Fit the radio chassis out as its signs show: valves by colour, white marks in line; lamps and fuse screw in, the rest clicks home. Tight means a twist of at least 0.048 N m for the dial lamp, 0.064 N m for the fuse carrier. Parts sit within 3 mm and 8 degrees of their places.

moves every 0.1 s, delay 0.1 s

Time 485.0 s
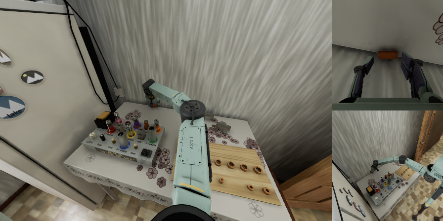C538 R476629438499587550400500498070e526571333 E520538

hold
R500505504
R500511508
R500513508
R500511506
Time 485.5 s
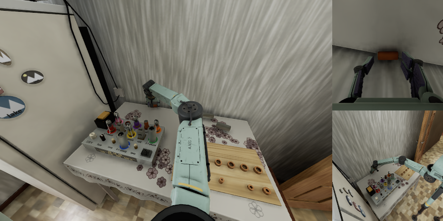C538 R476632440499587550400500498070e525573333 E520538

R499508505
R500506503
R500503502
hold
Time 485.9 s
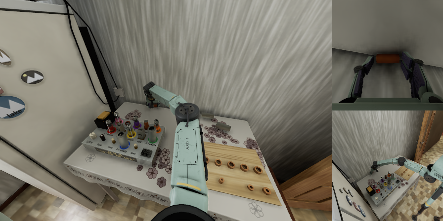C538 R475635442499587550400500498070e522575334 E520538

hold
R500500499500500500482
hold
hold
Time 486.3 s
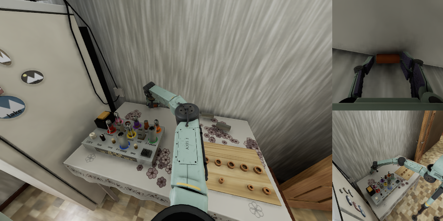C538 R475635442499587550400500498068e522576334 E520538

hold
hold
hold
R500500501500500500494
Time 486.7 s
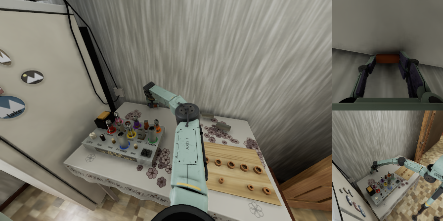C538 R475635442499587550400500498057e522576334 E520538

hold
R500500500
hold
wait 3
R501495497
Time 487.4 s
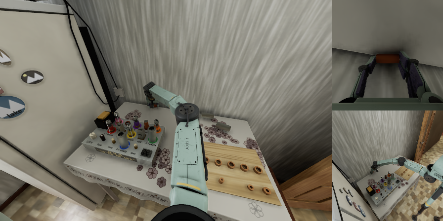C538 R475635442499587550400500498057e522576334 E520538

R503490492
R507485487
R510484484500502500500
R513485484500508500500
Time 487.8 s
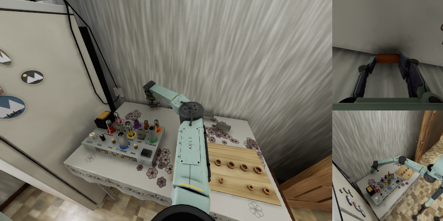C538 R477631439499587550400500498057e527573333 E520538

R515489485499513500500
R518490483499517500500
R520491481499519500500
R522491480498519501500
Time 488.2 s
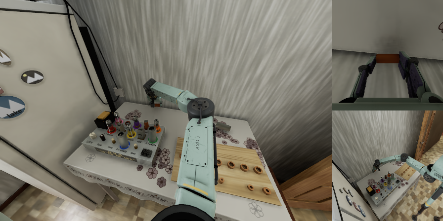C538 R483626432508587549401500516057e533566330 E520538

R522493480496518501500
R524494479495518501500
R525495479495518502500
R527496478495518502500
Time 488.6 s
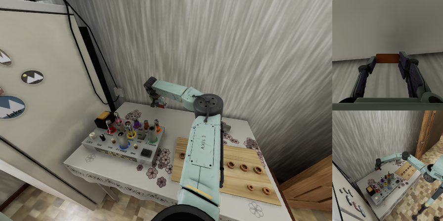C538 R493622423519589542409500542057e538561327 E520538

R527497478495519502500
R527498478496519503500
R527500478496518503500
R527501478496518503500
